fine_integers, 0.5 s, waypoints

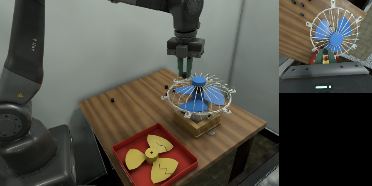R 622 -5 244, 0 0 -100, 66 -75 0, 17. Camera 308 -524 571, 22 81 -55, 94 -33 -11
62248,-458,24396,-29366,-11142,-71,1651

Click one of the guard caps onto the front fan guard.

57950,-10386,20249,-29376,-11143,74,851
